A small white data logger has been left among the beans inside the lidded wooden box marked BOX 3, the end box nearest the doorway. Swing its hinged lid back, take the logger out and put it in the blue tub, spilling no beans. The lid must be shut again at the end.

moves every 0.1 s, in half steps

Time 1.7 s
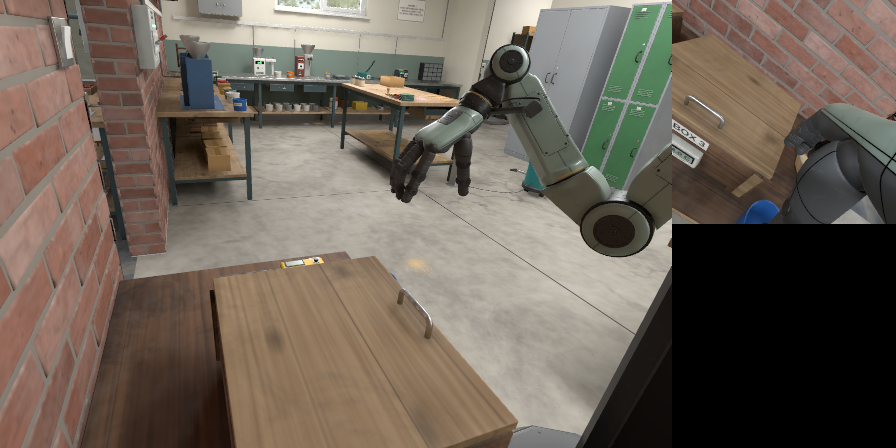C526 R554567429500600500406500466115t519487648i527625649m505626650r484626645e628566401

hold
Rm500498500
Ri497500500m500477498r500488501
Ri495500500m501448482r500451492
Ri493500499m502436455r502430465
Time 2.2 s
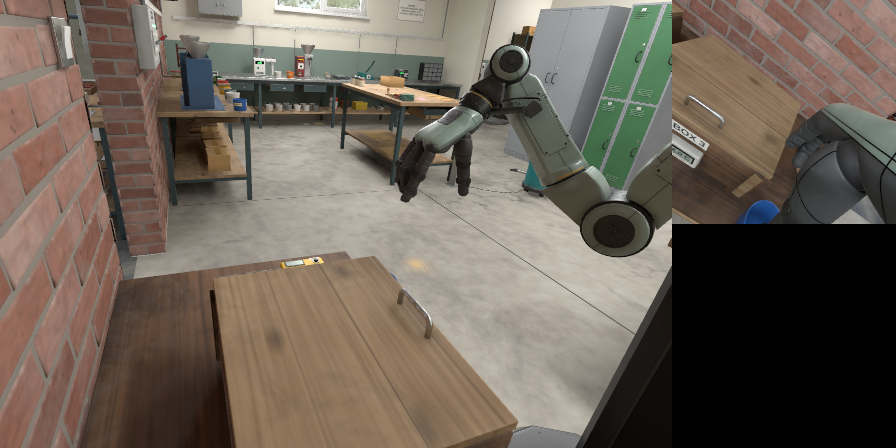C526 R554567429500600500406500466099t519487648i524624649m506586640r483592643e628566401

Rm502453450r503440438
Rm502480464r504472445
hold
Rm500498492r500500491
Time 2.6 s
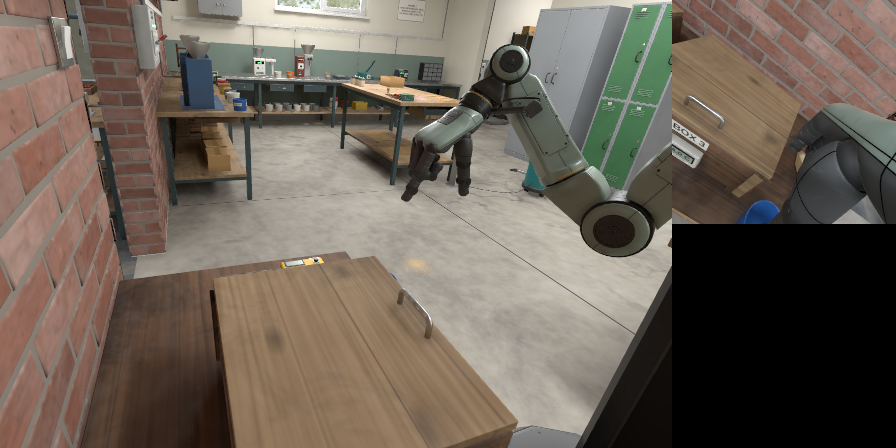C526 R554567429500600500406500466081t520487647i520621650m508553595r487548582e628566401

Ri500501500m500499494r500500497
R497504484t500503501i500497500
R492512463498500502500t500507501i500494500
R487522439499500504500t500510501i500491500
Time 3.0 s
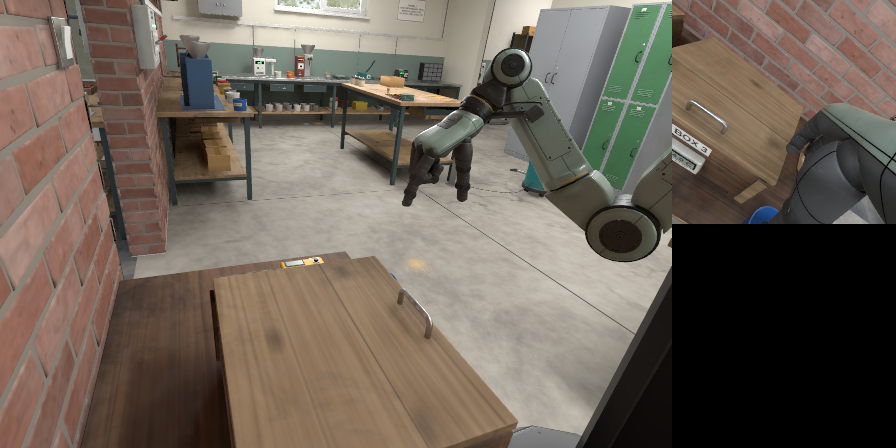C526 R553569424499600499406499466073t520492649i520616650m508552590r487548580e630567399

R483528422499500506500t500511500i500490500
R481530412497500507500t500510500i500490500
R480532408496500509500t500510500i500489500
R478534407496500509500t500511500i500489500
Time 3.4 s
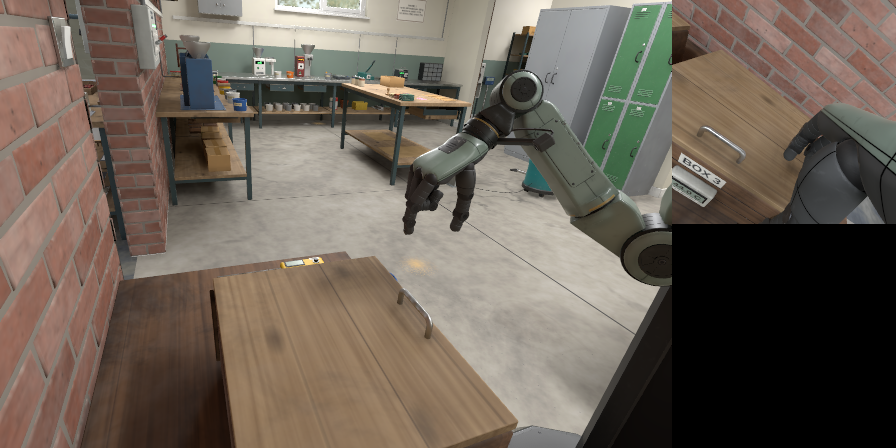C526 R549575406495600498406494466056t520503649i520604650m508552589r487548580e637571387

R478534407496500509500t500511500i500489500
R481530412496500509500t500511500i500489500
R483526422497500507500t500510500i500489500
R486522436499500506500t500510500i500489500
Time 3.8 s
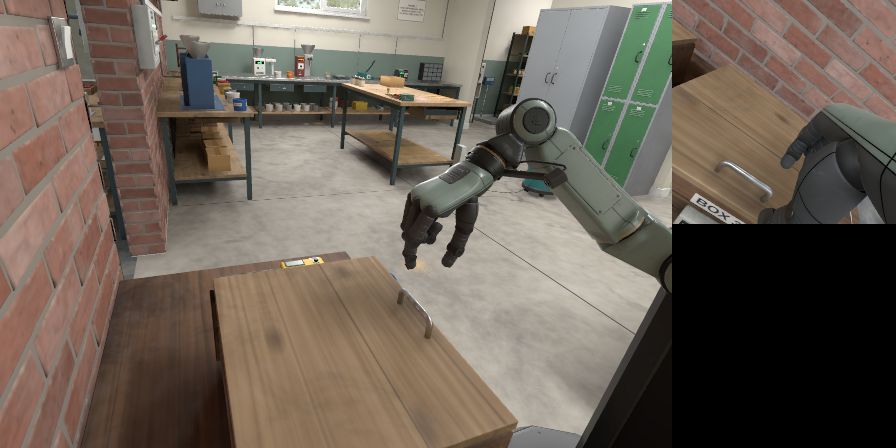C526 R544582385489599497407489466033t520518649i520588650m508552589r487548580e646573380

R487518450499500504500t500510500i500489500
R493512467t500510500i500495500
R497504486t500510500i500495500
Rt500502499i501494499
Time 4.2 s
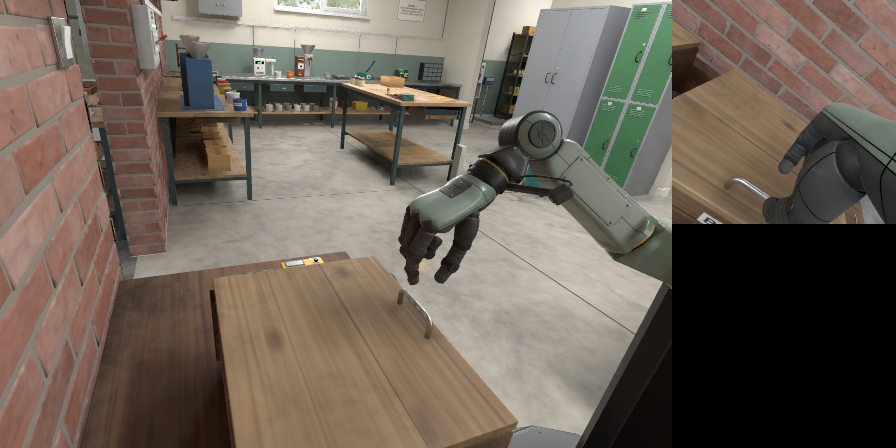C526 R542584379488599496407488466017t520530649i520580650m508552589r487548580e648573378

Rt501512497i502483496m500500497r500500497
Rt500501500i499500500m500501500r499500500
R498514498t500502500i499500500r500500501
R495534497t500510498i501492498m500500499r500500499
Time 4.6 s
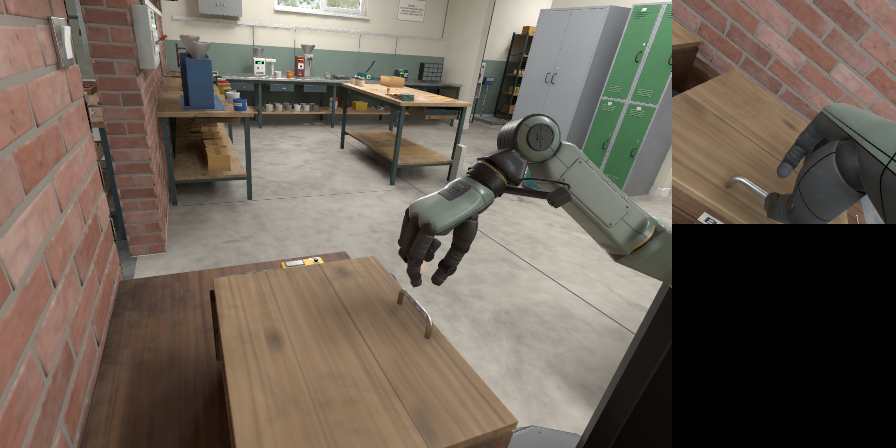C526 R542586379488599496407487466011t520534648i521575649m508553589r486548579e649573378

R495546497t500499501i500501501m500500501r500500501
R495548497t499500501i499503501
R496542499t499499502i499504502
R498534498t500503501
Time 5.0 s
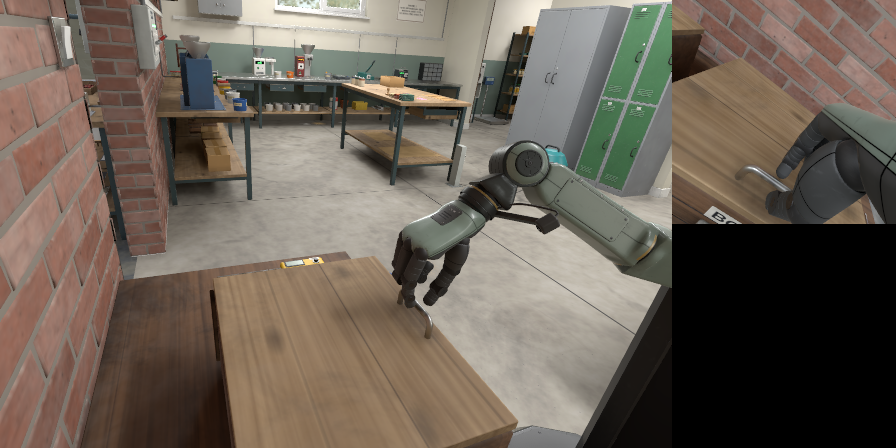C526 R541596379488599496407488466007t519537649i521574650m508553590r486548580e652573377

R500522498t500502500i500499500
R500508498t501510497i502490497m500500498r500500498
R500502500t502517495i503483495m500499496r500500496
Rt502517495i503483495
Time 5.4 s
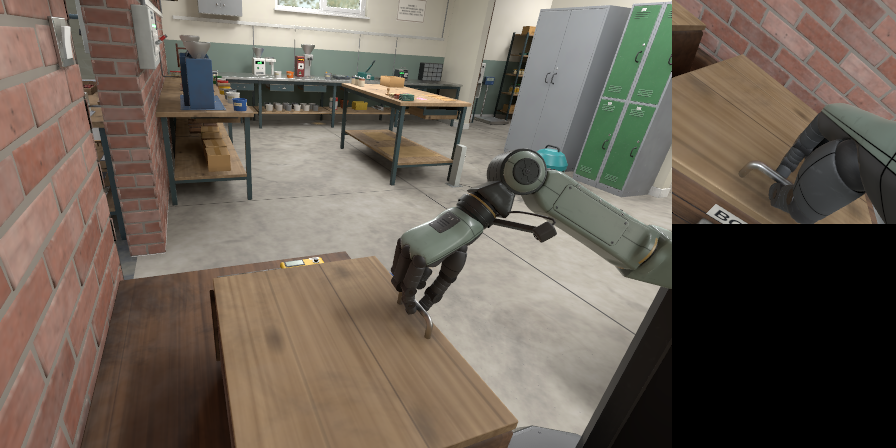C526 R541598379488599496407487466000t520546647i522569649m508552587r486548577e653573377

R500500502500498500500t501517494i503479492m500500496r500500496
R502498502t503526489i505471486m500500496r500500497
R500486500m500500496r500500497
R496466499t503527488i506470485m500500496r500501497
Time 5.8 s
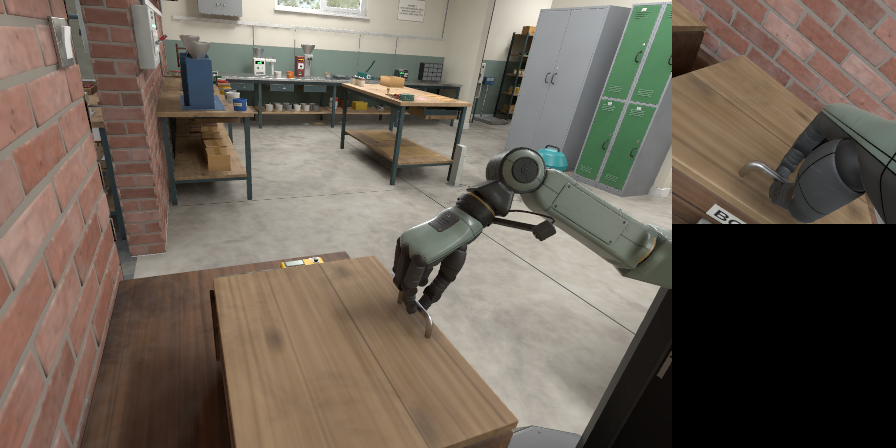C526 R541597379488599496407488465000t521547647i522568649m508552582r486549573e653573377

R491440496500500500500m500500496r500501497
R484420493500500498500m500500496r500501497
R476402491502500498500i506470486m500500497r500501497
R466396487502500498500
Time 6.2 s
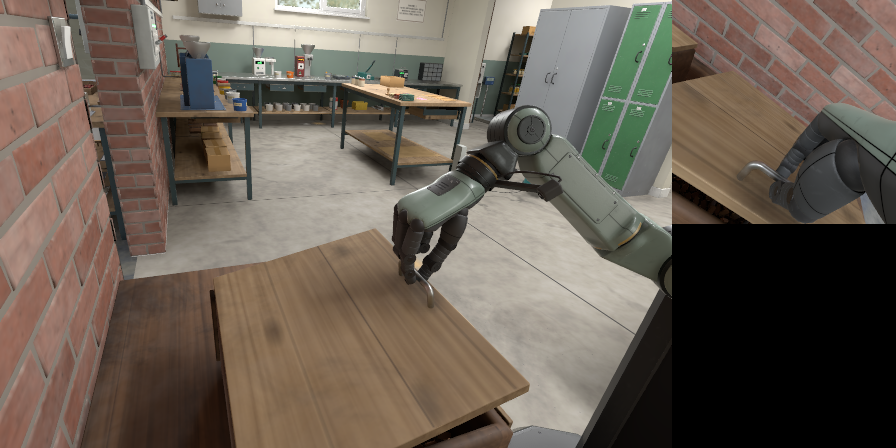C526 R537580377490599497407489465000t520547647i522568649m508552578r486550569e643572379

R458398485501500496500m500501498r500501498
R453402484
R447404481501500496500
R442408478501500496500
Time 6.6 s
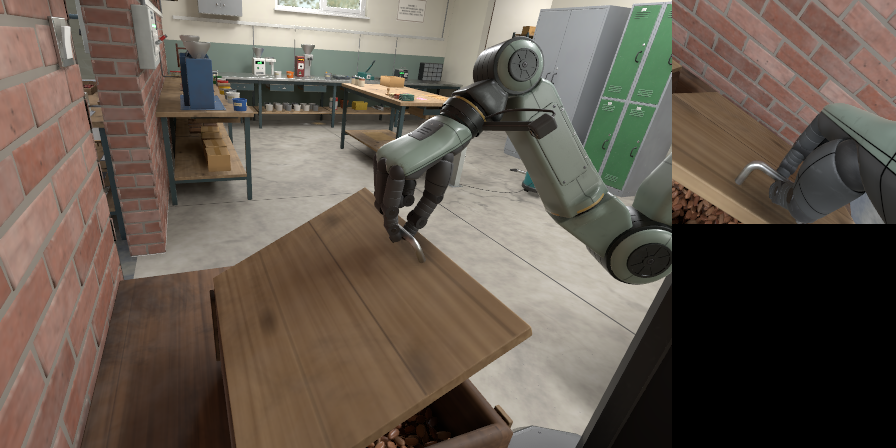C526 R526560373494600498406493466000t520547647i522566649m508553576r486551568e620567382

R435412475501500496500
R433420474503498493500
R429426473503498493500i505474487r500501499
R424430470503500493500t503526489i505475488
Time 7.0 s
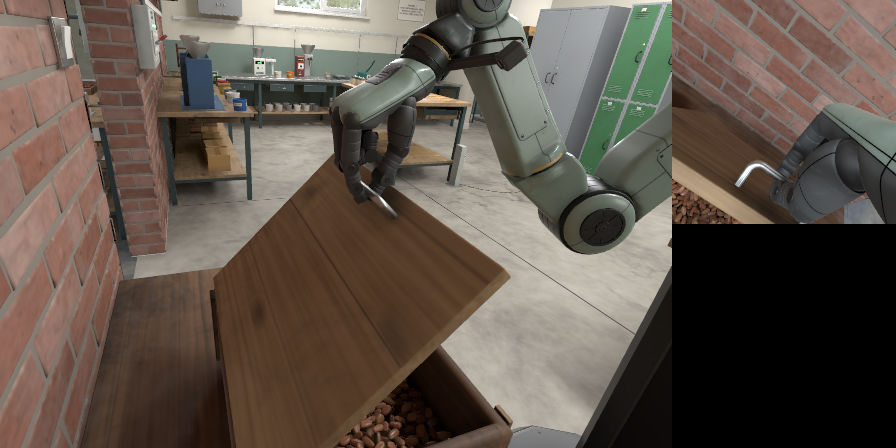C526 R511544368500600500406499465000t520547647i522565649m508553576r486551567e596554380

R419442468503500493500t501513495i502488495
R417450467503500493500t500499500i499500500r500499501
R417456467503500493500i500501500
R417464467505500493500t500499500i500502500
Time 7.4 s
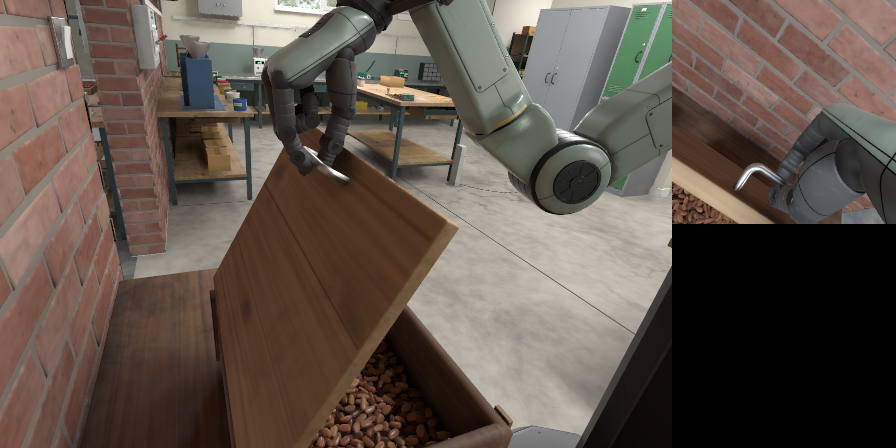C526 R493534361507600502407507465000t520542648i522565649m508553576r486551568e578538376

R417474469505500493500
R419480468503500495500t501503498i500503500
R422484470501500496500i499503500
R426486471501500496500
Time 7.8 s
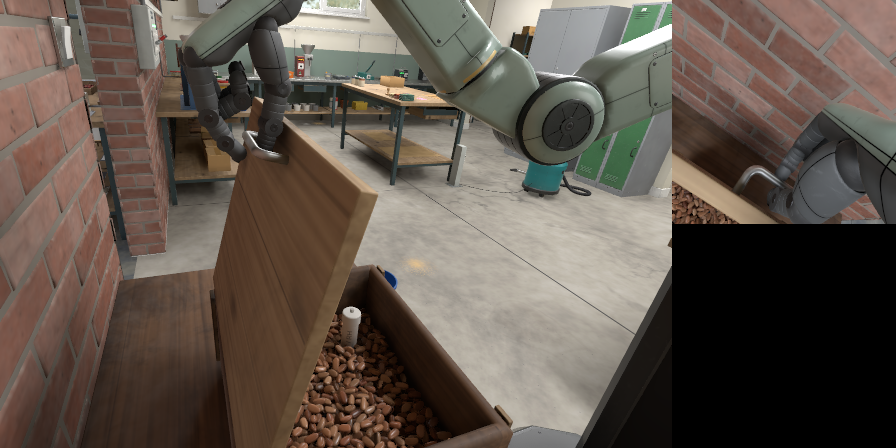C526 R476530355513599504407514465002t520540648i522568649m508553576r486551568e566520372

R431484474502502498500t501505498
R437484475502502500500t501506498
R444486477
R449490481500500502500t501506499
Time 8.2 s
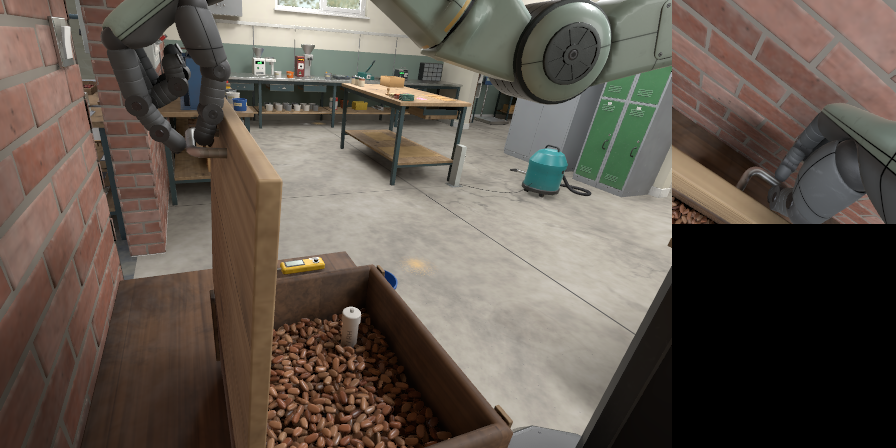C526 R462527349516599505408517466000t520542647i522569649m508553576r486551568e558502368

R451494484t500500501i500501501m500499513r500498511
R456498485t500501501i500499500m500499510r500498509
R462502486t499495502i499504501
R469502488m500500503r500500504
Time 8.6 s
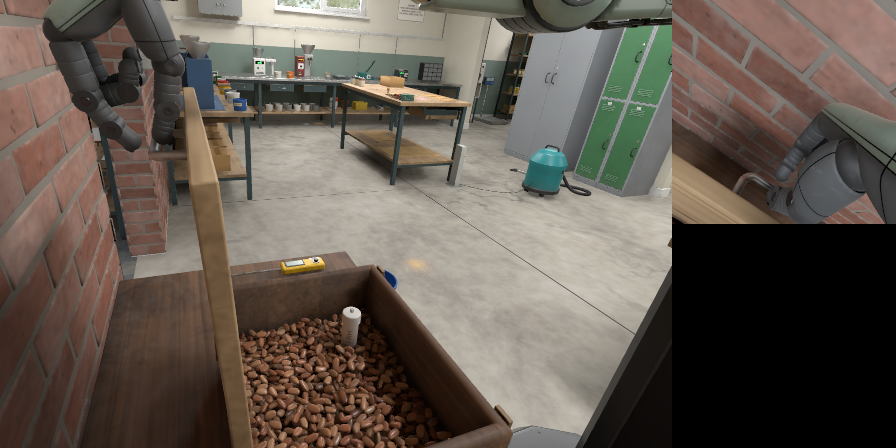C526 R453526346516599505408517466003t520539649i521571649m508552586r486549577e555485366

R476502491t499497501m500500503
hold
hold
Rt499501500
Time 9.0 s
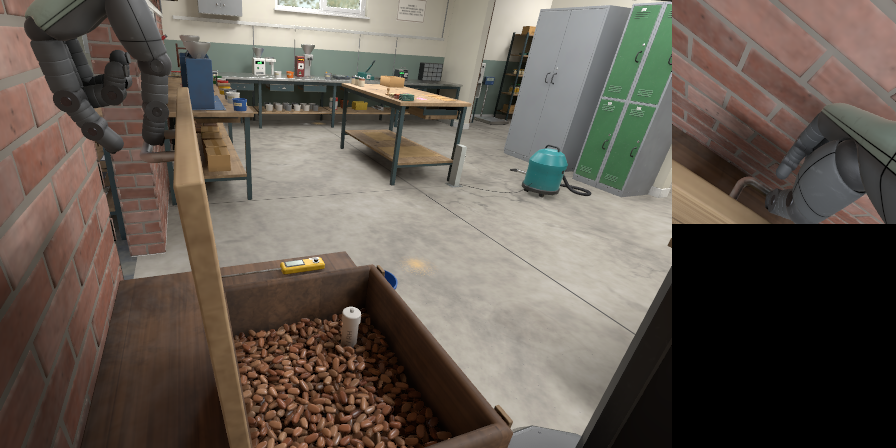C526 R451526345515599505407516466007t520537649i521573650m508552589r486549580e554475366

hold
R498498500t499502499
R502478502t499503499
R511458506500500502500
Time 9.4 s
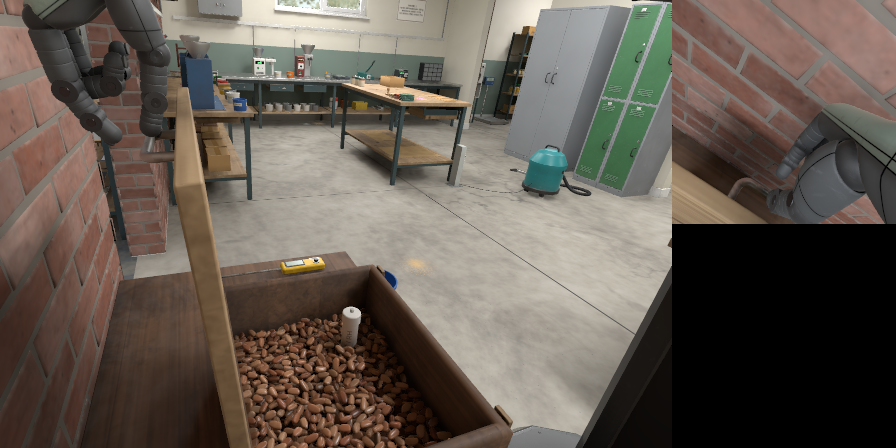C526 R452523345514599505407515466005t519539649i521573650m508552589r486549580e554475366

R523452509t501501500
R533454511t501500500
R537456512502500500500t501498500i500502500
R544472515505502497500t500494500i499506500
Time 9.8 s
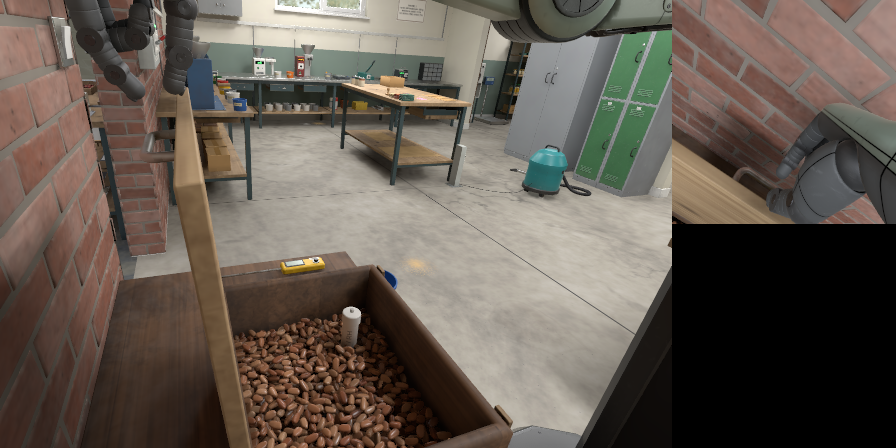C526 R459513348513599507407514466006t519538649i521574650m508552589r486549580e555487367

R555490519507504496500t500491500i499509500
R562500521507504494500t500489500i499511500
R563508525507504496500t500489500i499511500
R564518529510504498500t500490500i499510500
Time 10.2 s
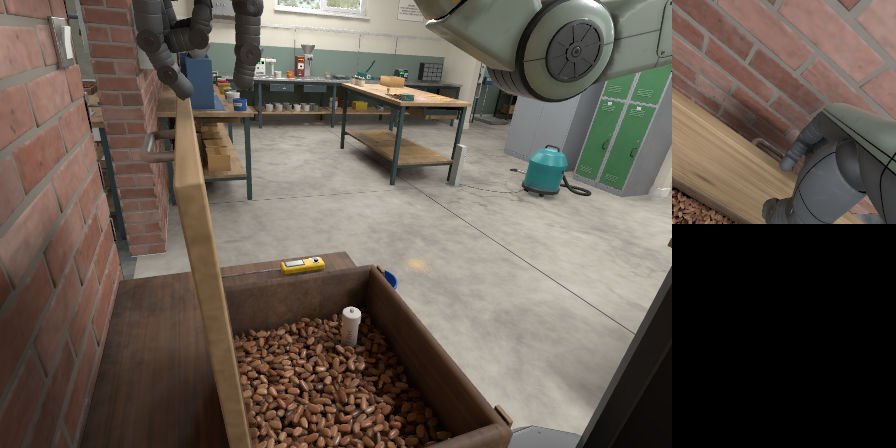C526 R472513354514598511406517470025t519526649i520587650m508552589r486549580e558501367

R564528531510504500500
R561544536511506504500
R558562543512506508500
R553576546511506506500
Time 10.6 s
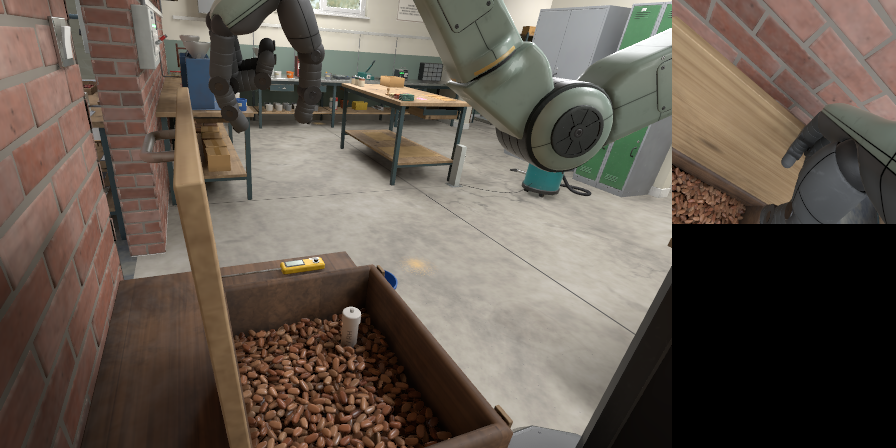C526 R485524362509598519404513475032t519521649i519592650m508552589r486549580e567521369

R547584547512508499500
R543586548515508493500
R541586546514508489500
R540586544513508487500
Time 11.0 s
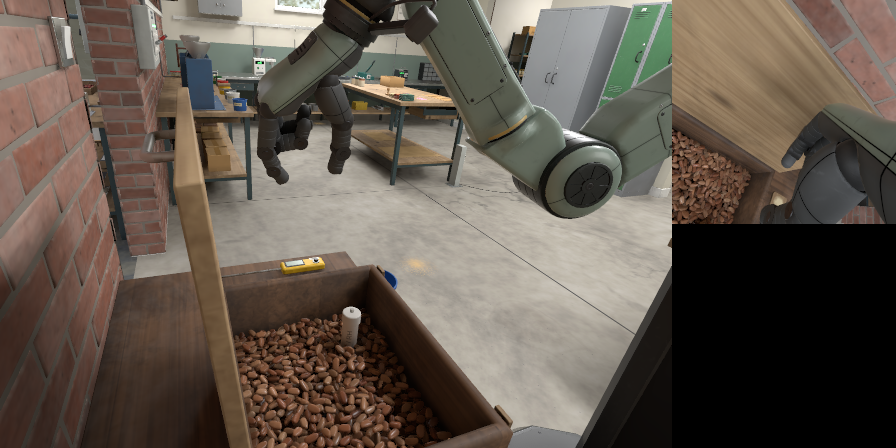C526 R495543373515595527404520483032t519521649i519592650m508552589r486549580e577537371

R540584544512506487500
R541584546511506494500
R543584548508506500500
R545586546505504505500
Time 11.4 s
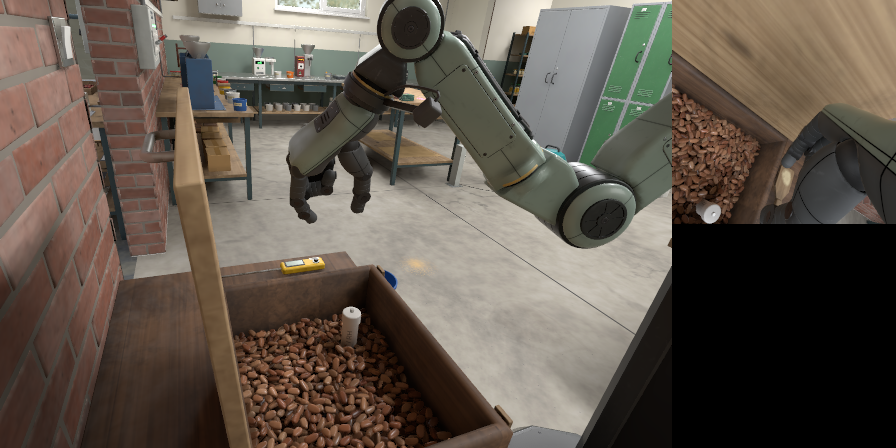C526 R504562384519593533404524489032t519521649i519592650m508552589r486549580e589549374

R544584544505504511500
R542586542504506518500
R540590540502506520500
R536594535501506522500
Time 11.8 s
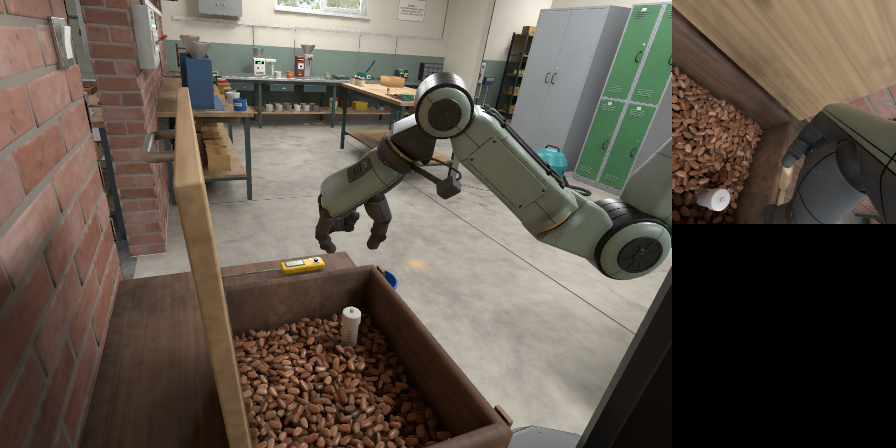C526 R513581393508594534401511493032t519521649i519592650m508552589r486549580e610563377

R531594530499504525500
R525590521499504525500
R518582515498504521500
R510568508499502515500
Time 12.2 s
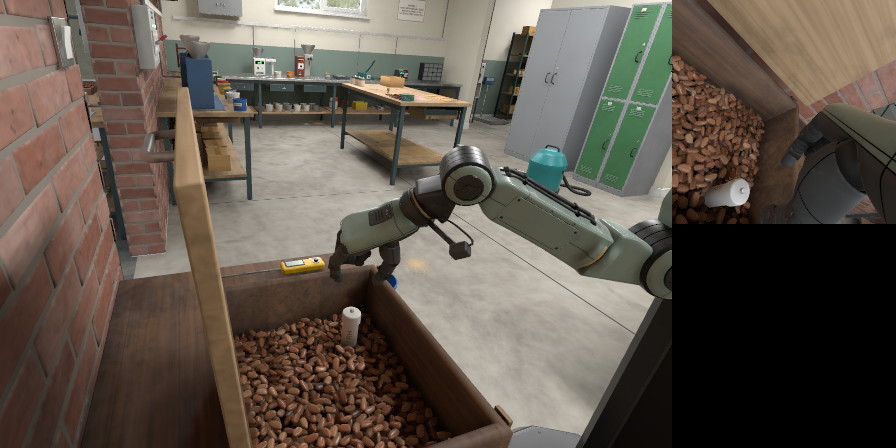C526 R517600397494594532400495496032t519521649i519592650m508552589r486549580e631570378

R503554503500502508500
R500532500499500504500
R500510498
hold
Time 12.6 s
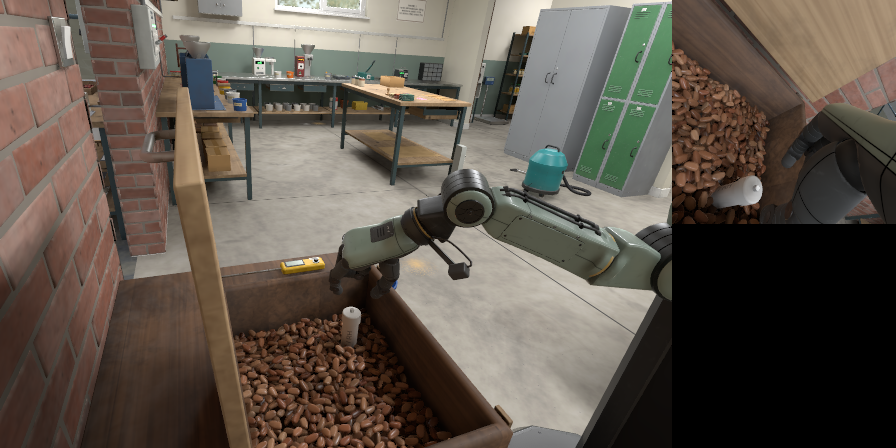C526 R517606397491594532400492496032t519521649i519592650m508552589r486549580e636571378

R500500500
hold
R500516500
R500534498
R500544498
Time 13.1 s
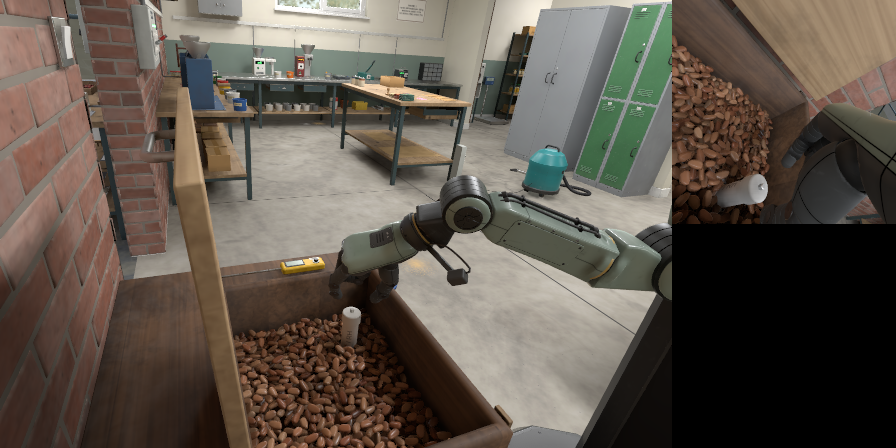C526 R517610397491594532400492496032t519521649i519592650m508552589r486549580e637571378

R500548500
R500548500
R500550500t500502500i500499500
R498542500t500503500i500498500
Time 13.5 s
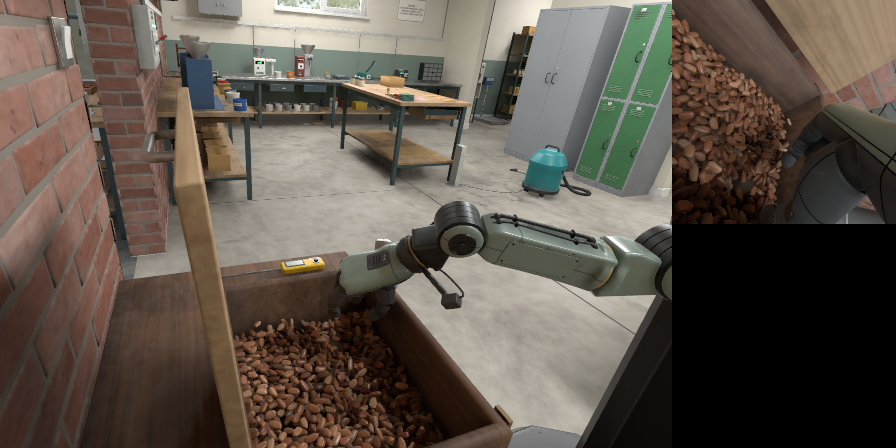C526 R517620397491594532400492496032t519521649i519592650m508552589r486549580e638572378

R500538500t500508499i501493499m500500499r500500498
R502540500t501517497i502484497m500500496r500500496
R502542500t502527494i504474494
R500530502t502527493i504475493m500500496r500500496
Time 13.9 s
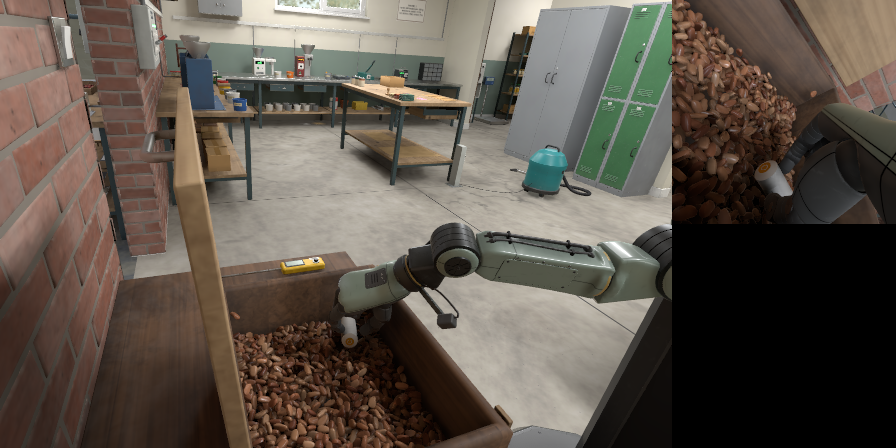C526 R517630397491594532400492496008t520537646i521576647m508552586r486549577e638572378

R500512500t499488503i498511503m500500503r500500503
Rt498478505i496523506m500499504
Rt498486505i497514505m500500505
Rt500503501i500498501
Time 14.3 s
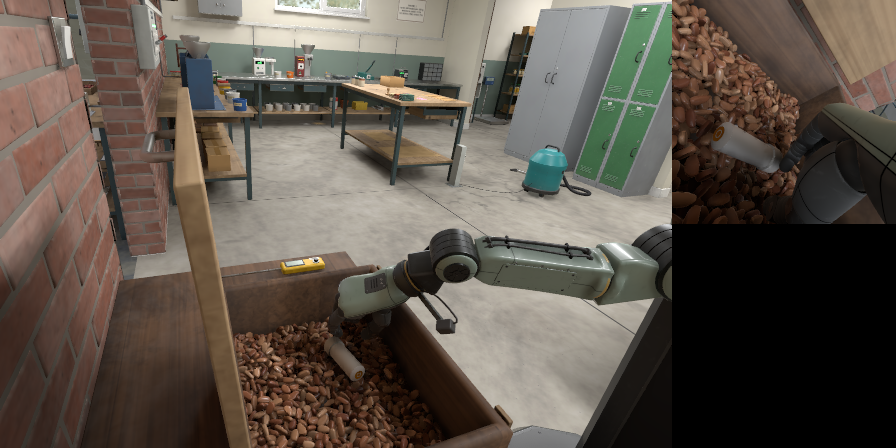C526 R517631397491594532400492496021t519529649i520585650m508552589r486549579e638572378

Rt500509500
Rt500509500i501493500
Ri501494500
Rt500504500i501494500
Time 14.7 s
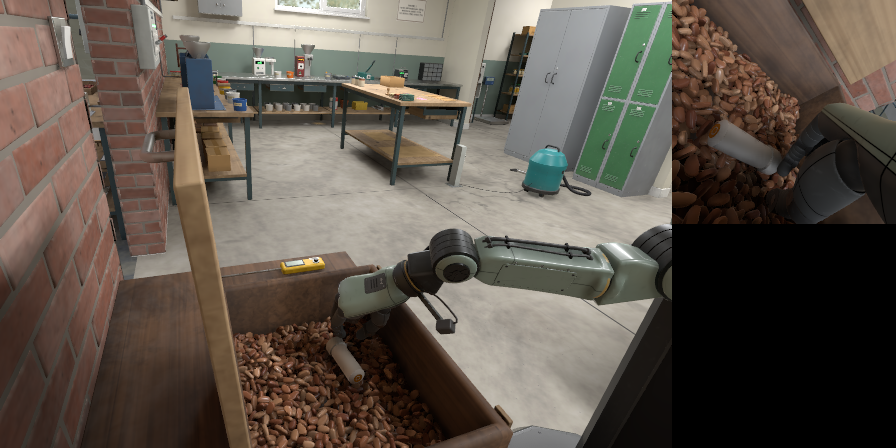C526 R517631397491594532400492496006t520539649i521577651m508552590r486549579e638572378

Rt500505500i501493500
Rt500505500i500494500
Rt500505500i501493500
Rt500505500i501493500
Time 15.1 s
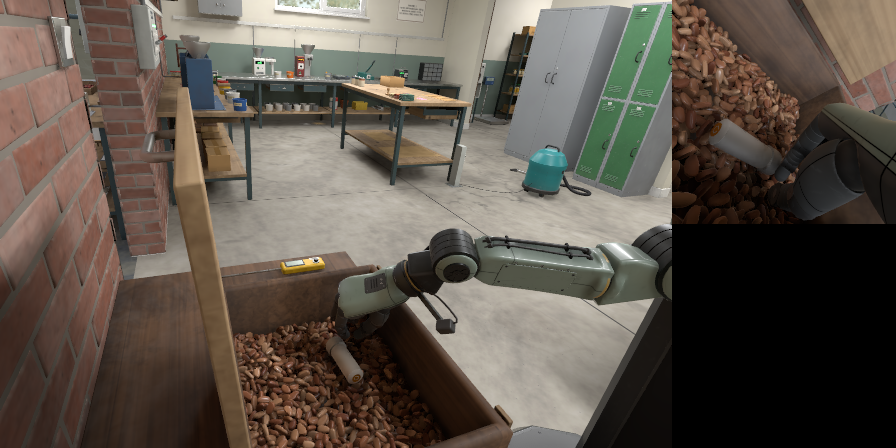C526 R517631397491594532400492496000t520544649i522570651m508552590r486549579e638572378

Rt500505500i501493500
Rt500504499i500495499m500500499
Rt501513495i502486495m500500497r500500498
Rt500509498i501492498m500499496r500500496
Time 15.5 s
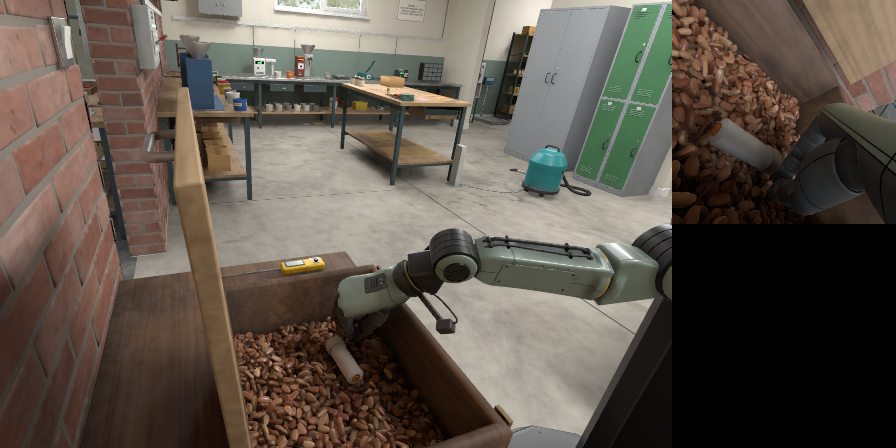C526 R517631397491594532400492496000t520547649i523561650m508552589r486549579e638572378

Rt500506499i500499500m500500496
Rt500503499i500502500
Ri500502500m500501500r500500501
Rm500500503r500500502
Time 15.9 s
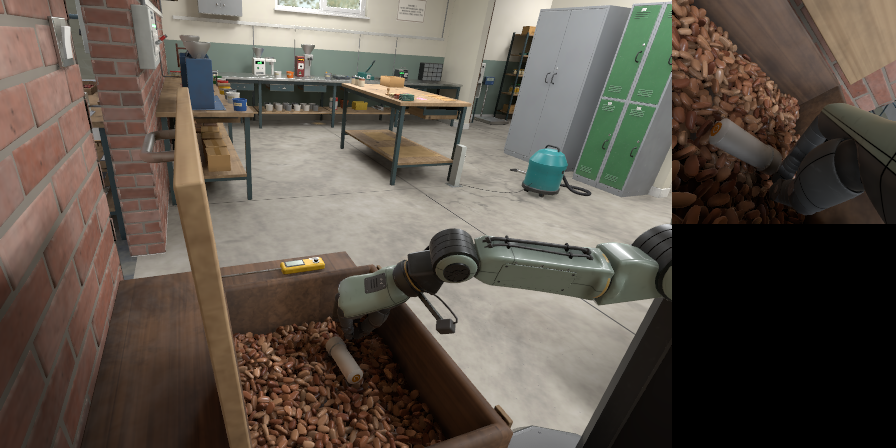C526 R517631397491594532400492496000t519547649i523562650m508552585r486549576e638572378

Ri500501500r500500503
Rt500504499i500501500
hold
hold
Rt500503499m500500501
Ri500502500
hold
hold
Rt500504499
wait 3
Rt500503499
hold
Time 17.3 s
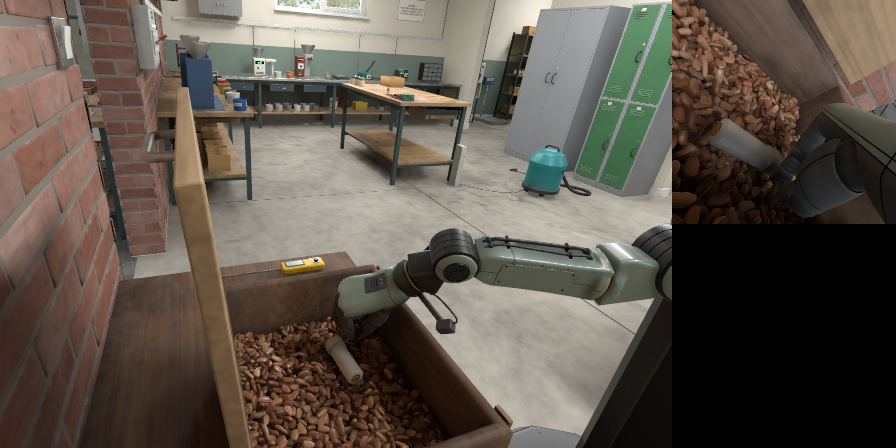C526 R517631397491594532400492496000t519546649i523561650m508552589r486549579e638572378

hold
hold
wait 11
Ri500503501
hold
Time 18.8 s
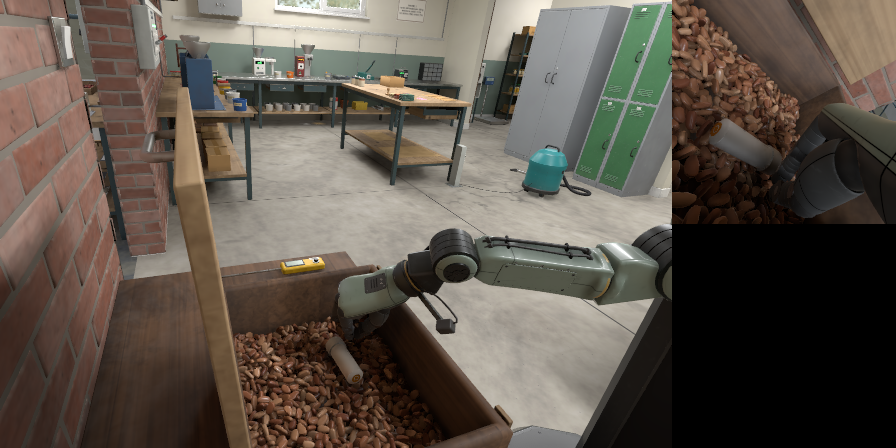C526 R517631397491594532400492496000t519546649i523562650m508552589r486549579e638572378

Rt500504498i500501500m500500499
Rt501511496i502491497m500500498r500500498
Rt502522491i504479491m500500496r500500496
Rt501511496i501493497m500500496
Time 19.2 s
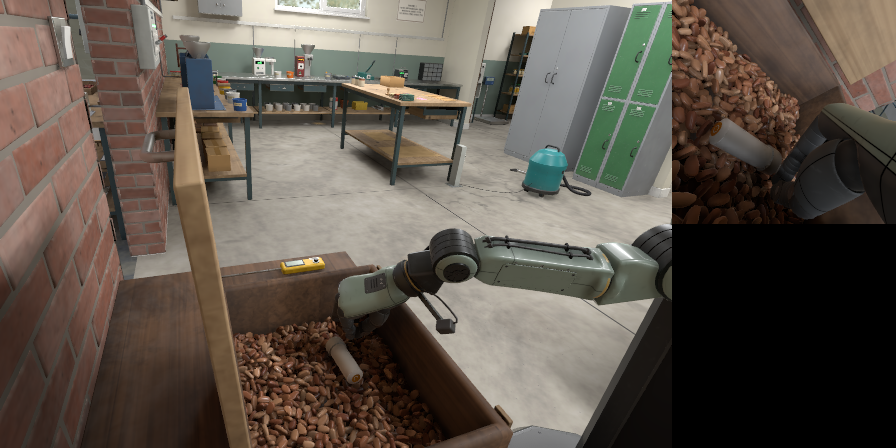C526 R517631397491594532400492496000t518547648i523559649m508552586r486549576e638572378

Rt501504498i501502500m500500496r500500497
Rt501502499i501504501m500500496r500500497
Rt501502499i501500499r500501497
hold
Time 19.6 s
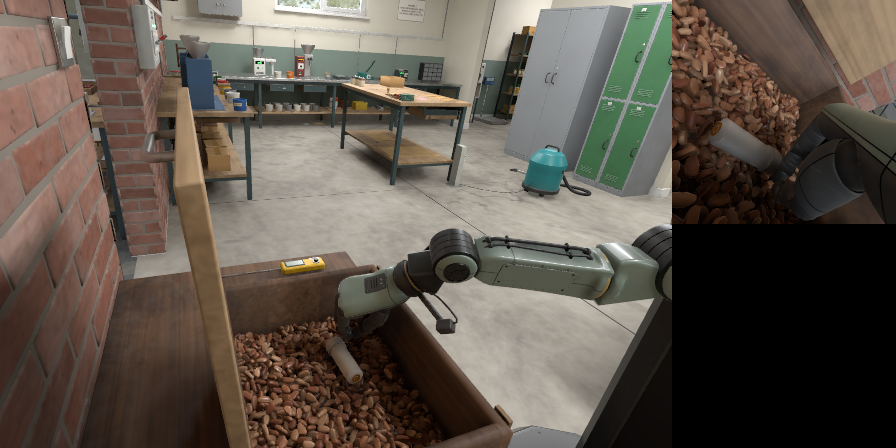C526 R517631397491594532400492496000t518549647i524564650m508552581r486549572e638572378

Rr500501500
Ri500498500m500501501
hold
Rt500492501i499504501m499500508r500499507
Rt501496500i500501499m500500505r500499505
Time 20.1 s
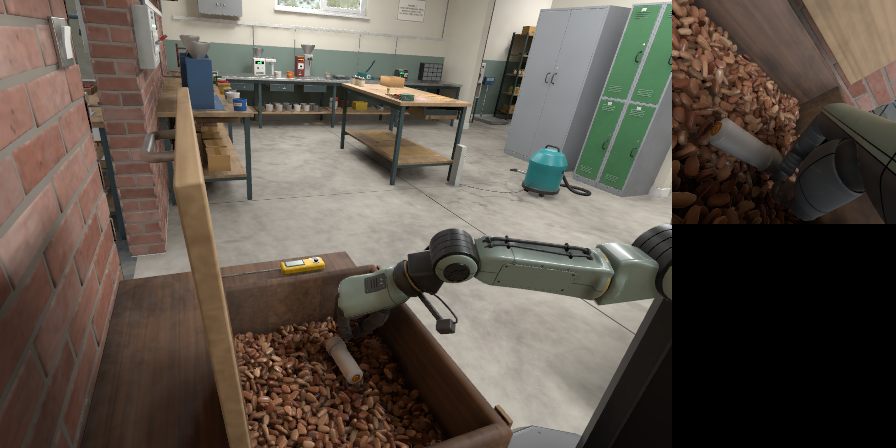C526 R517631397491594532400492496000t518548647i523565651m508553584r486549574e638572378

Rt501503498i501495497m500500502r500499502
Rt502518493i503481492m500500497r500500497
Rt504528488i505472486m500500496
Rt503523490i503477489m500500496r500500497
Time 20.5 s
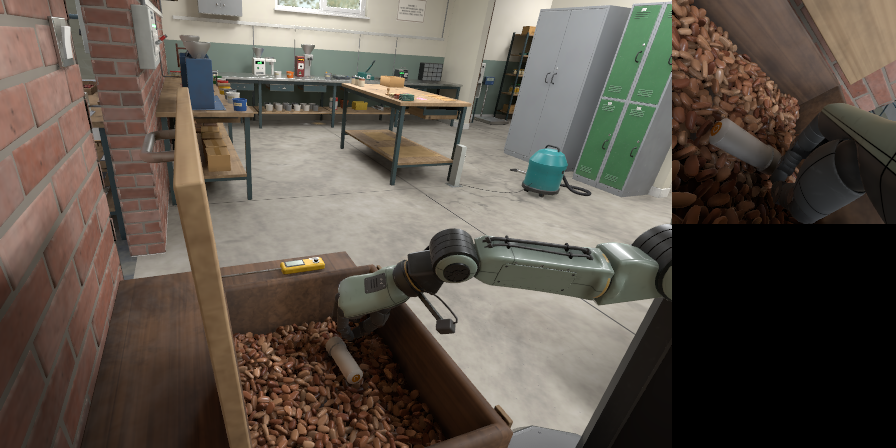C526 R517631397491594532400492496000t519549646i525560648m508553584r486549575e638572378

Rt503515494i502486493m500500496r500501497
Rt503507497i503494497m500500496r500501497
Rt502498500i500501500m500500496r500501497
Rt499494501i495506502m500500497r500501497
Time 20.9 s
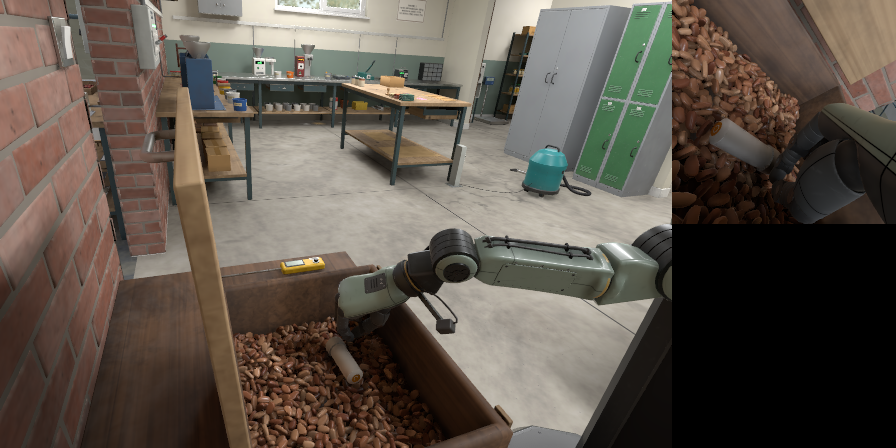C526 R517631397491594532400492496000t519549646i527562648m508553579r486550571e638572378

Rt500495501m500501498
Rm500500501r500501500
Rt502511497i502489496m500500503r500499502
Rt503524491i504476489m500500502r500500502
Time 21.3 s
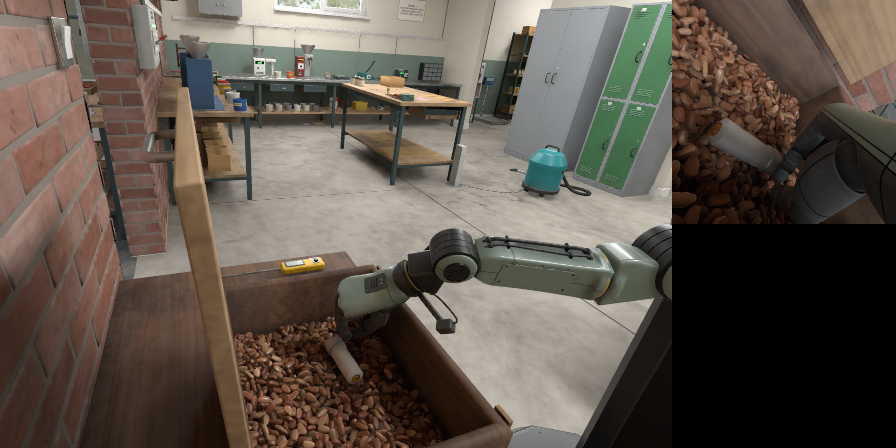C526 R517631397491594532400492496000t519546646i524564649m508553579r486551570e638572378

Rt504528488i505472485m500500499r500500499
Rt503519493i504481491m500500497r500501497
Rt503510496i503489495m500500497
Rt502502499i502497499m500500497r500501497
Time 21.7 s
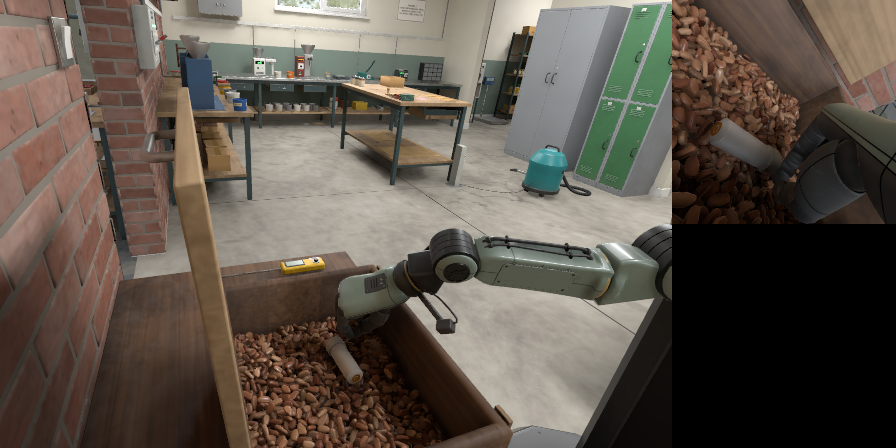C526 R517631397491594532400492496000t517550646i523561648m508553577r486551569e638572378

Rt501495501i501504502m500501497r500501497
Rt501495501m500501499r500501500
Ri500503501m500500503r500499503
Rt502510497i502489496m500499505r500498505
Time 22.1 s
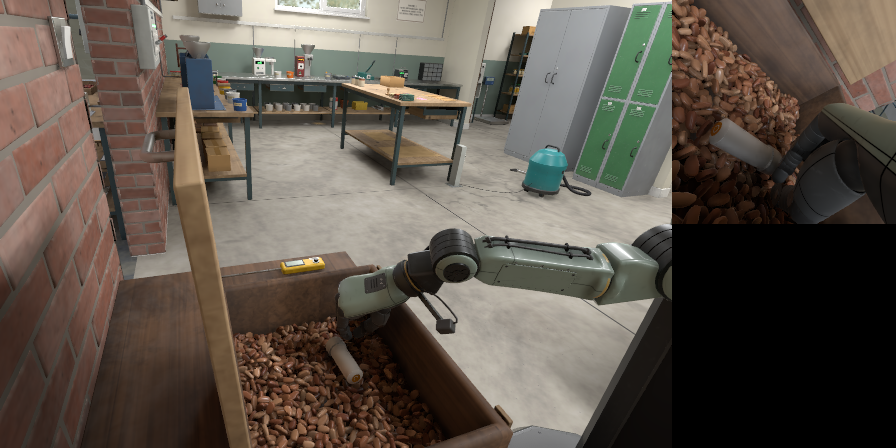C526 R517631397491594532400492496000t518545646i524565650m508554576r486552568e638572378

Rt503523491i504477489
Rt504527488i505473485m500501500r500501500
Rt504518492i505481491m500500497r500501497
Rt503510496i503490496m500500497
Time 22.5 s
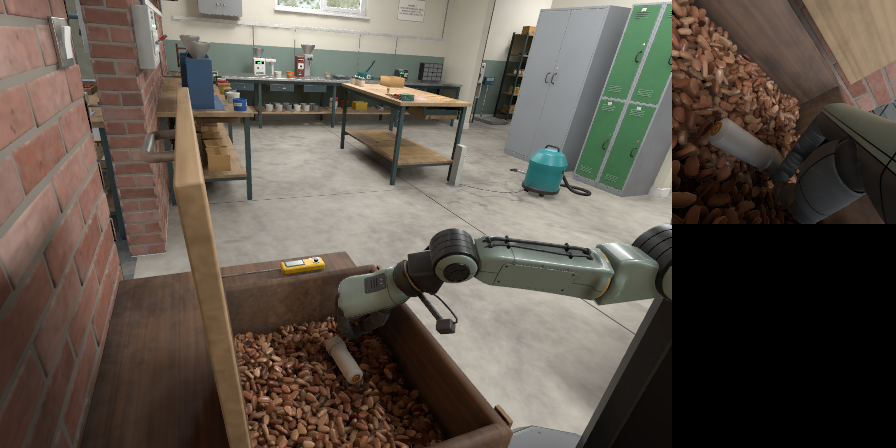C526 R517631397491594532400492496000t517550645i523561648m508554578r486551570e638572378

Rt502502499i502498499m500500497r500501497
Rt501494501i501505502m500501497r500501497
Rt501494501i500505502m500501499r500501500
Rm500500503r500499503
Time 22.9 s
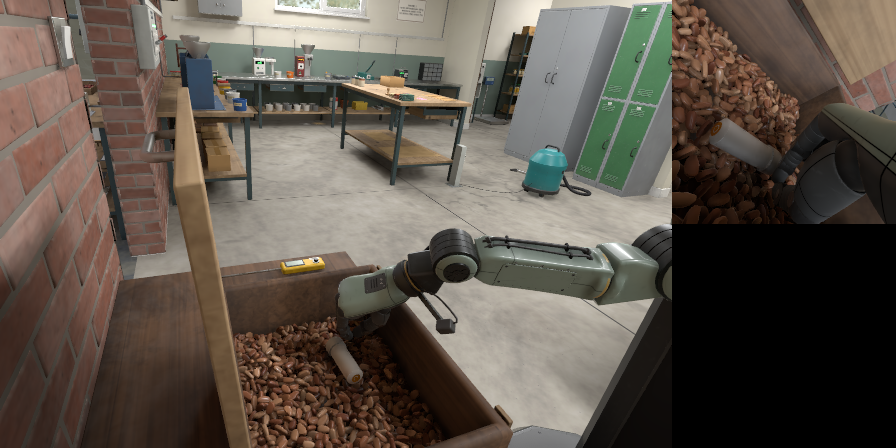C526 R517631397491594532400492496000t518546646i524565650m508554575r486552566e638572378

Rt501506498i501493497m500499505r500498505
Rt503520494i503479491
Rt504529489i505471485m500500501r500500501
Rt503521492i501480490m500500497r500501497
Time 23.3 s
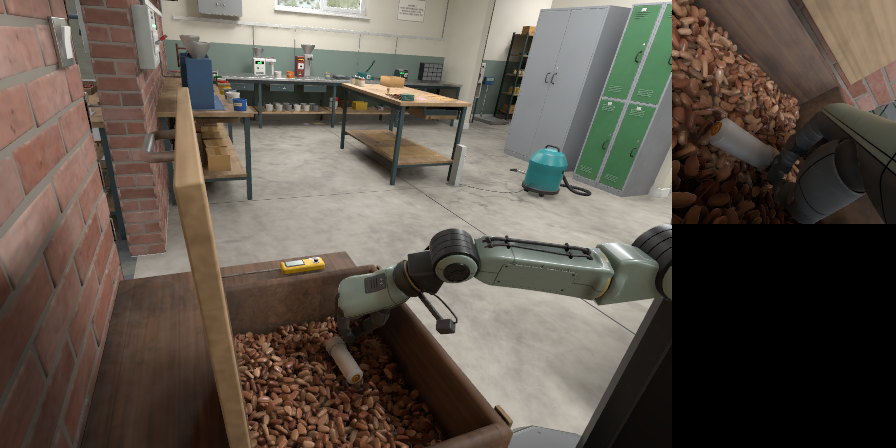C526 R517631397491594532400492496000t517553644i530558648m508553579r486550571e638572378

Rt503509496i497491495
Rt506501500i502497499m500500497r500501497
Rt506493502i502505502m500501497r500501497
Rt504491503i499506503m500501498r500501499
